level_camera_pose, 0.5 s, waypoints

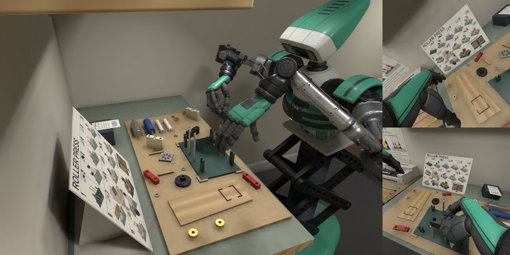R 118 415 914, 20 84 -51, -93 0 -36, 12, tips 15 32 124, 23 58 126, 6 59 125, -10 42 56, -22 42 51. L 131 375 616, 0 100 0, 94 0 35, 96, tips 15 12 123, 21 -106 124, 4 -106 125, -12 -107 122, -28 -104 102. Base. Camera 1415, 0 47 88, 100 -1 0
R530604478520584449407500464012t500500500i500500500m500500500r500500500l500500500 L533594404500600500594500535096t500500500i500500500m500500500r500500500l500500500 B500500500

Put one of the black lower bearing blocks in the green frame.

R532607475520584449406500465000t503524491i497485494m499488495
